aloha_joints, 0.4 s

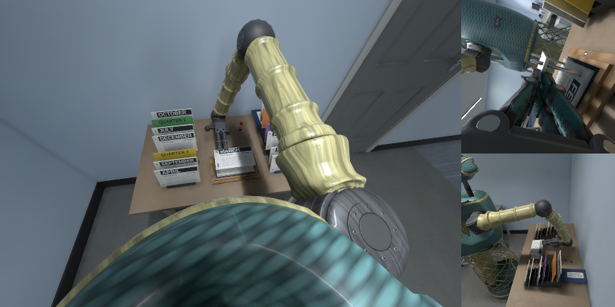R joints 105 19 9 85 5 -105 -74, 562 -251 842, -93 37 -6, 5 -2 -100, 4. Torso joints 638. Base. Head -30 54. Camera 114 -37 1477, 51 -29 -81, -50 -87 0
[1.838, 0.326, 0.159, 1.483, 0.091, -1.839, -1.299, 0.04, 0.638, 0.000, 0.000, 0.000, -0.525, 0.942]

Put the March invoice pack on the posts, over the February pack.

[1.765, 0.320, 0.172, 1.429, 0.081, -1.812, -1.312, 0.00, 0.639, 0.000, 0.000, 0.000, -0.524, 0.942]
